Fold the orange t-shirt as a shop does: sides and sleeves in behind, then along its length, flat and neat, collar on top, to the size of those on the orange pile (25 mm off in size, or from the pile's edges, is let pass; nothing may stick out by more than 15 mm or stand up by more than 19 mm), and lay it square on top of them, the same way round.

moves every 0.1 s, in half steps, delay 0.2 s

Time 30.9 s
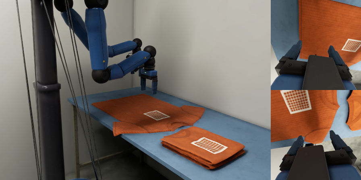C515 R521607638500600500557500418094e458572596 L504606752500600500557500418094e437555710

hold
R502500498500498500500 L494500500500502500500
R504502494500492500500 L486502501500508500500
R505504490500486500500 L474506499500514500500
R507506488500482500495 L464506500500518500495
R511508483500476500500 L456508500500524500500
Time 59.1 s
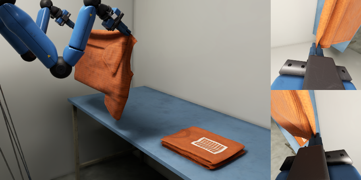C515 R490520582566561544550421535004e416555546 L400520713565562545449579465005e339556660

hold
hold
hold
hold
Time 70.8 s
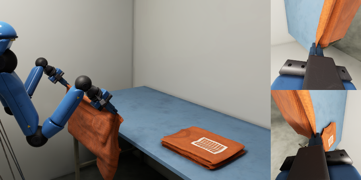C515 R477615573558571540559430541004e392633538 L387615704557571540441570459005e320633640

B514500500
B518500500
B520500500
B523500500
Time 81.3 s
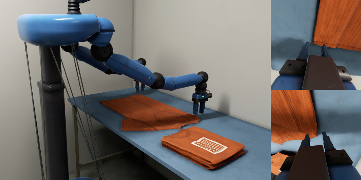C515 R602645659497600498582504557045e531585628 L512645790497600498417496444045e455587737

R500462500e500462500 L500462500e500462500
R500464500e500464500 L500464500e500462500
R498462500e500464500 L500462500e500462500
R498462500e500462500 L500462500e500462500
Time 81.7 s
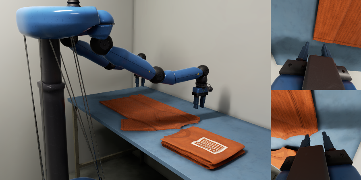C515 R602635659497600498582504557045e531576628 L512635790497600498417496444045e455578737

R500462500e500462500 L500460500e500462500
R500464500e500462500 L498464500e500464498
R500462498e500462500 L500462500e500464498
R500462498e500464500 L500462500e500464498
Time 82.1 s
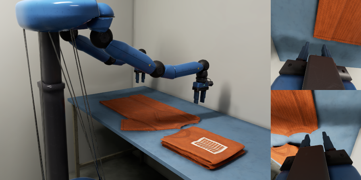C515 R602627659497600498582504557045e531567628 L512627790497600498417496444045e455570737

R500466500e500464500 L500464498e500464498
R498464500e500462500 L498464498e500464498
R498458500e500460500 L500460500e500460500
R498460500e500460500 L500460500e500460500
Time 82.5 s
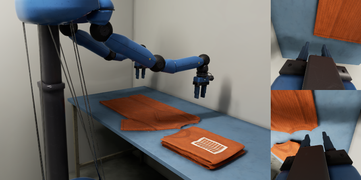C515 R602619659497600498582504557045e531559628 L512619790497600498417496444045e455561737

R500466500e500460500 L498466500e500462500
R500474500e500462500 L498474500e500462500
R500484500e500476500 L500486500e500476500
hold
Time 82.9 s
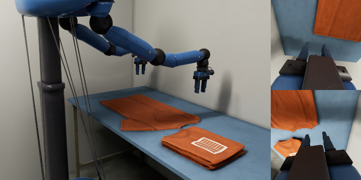C515 R602611659497600498582504557045e531550628 L512611790497600498417496444045e455553737

R500500500
hold
hold
hold
